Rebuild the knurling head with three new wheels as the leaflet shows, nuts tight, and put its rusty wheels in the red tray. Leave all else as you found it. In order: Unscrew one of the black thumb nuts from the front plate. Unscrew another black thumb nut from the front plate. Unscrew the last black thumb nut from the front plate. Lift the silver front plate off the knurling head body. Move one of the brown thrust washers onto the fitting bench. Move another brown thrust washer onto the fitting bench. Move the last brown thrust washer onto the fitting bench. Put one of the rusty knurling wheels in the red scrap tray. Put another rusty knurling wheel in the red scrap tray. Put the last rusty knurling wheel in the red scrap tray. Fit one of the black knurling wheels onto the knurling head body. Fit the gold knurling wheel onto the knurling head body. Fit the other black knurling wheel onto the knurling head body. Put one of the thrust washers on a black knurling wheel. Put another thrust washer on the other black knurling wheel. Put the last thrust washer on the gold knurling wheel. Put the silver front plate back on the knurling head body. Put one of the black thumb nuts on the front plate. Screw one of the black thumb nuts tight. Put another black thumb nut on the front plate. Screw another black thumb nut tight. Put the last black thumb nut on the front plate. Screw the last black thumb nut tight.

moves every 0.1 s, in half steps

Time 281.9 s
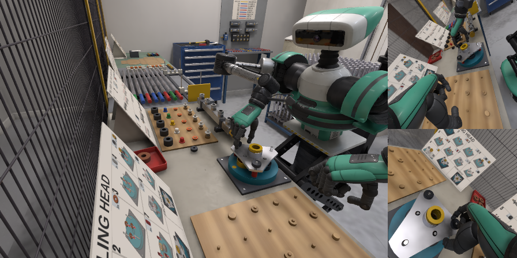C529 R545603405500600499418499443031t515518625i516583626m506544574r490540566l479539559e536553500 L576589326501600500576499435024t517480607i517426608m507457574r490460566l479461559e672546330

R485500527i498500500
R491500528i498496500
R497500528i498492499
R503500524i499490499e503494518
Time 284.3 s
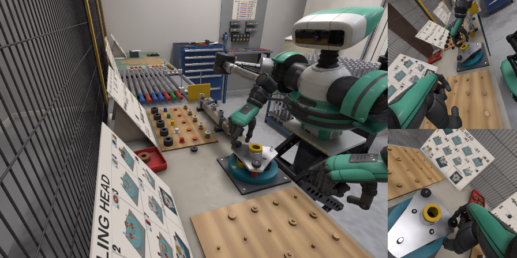C529 R544603406500600499418499443032t515517625i514585625m506544574r490540566l479539559e536553502 L576589326501600500576499435024t517480607i517426608m507457574r490460566l479461559e672546330

R500500504i500490499
Ri500489499
Ri500488499
Ri501487499
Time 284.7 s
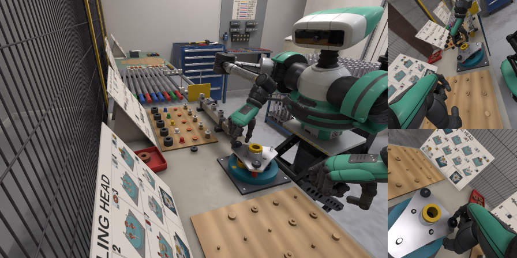C529 R544603406500600499418499443031t515517625i514583625m506544574r490540566l479539559e536553502 L576589326501600500576499435024t517480607i517426608m507457574r490460566l479461559e672546330

R500498508i501485499
R497498518i502484499
R497498524i502483499
R503498526i502483499
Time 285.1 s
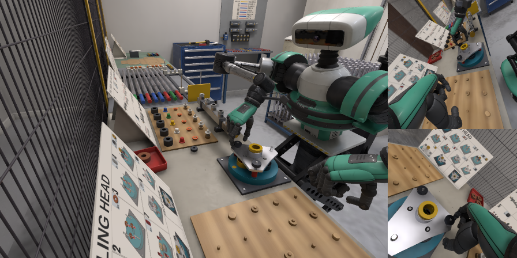C529 R542603409500600499417499444029t515517625i514580625m506544574r490540566l479539559e536553505 L576589326501600500576499435024t517480607i517426608m507457574r490460566l479461559e672546330

R513498521i502484498
R519498513
R522498505
R520498499i501497500
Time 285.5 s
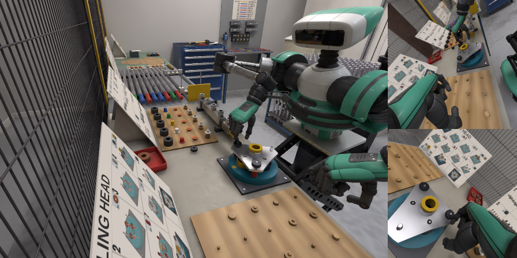C529 R545603412500600499417499444022t515517625i515566624m507544574r490540566l479539559e536553507 L576589326501600500576499435024t517480607i517426608m507457574r490460566l479461559e672546330

R520498493i501500500
R519500487i501504501
R517500481i501506501
R515500477i500508502
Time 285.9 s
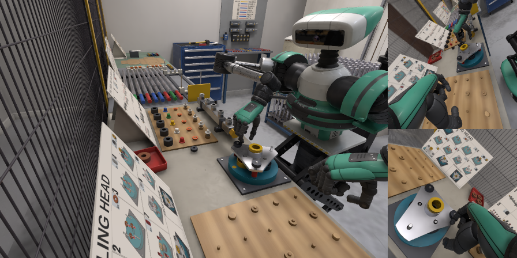C529 R549603410499600499417499444022t515518625i516566624m507544574r490540566l479539559e536553504 L576589326501600500576499435024t517480607i517426608m507457574r490460566l479461559e672546330

R507500474i500510502
R499502472i499511501
R487502471i499512501
R478502467i499513501e501496478
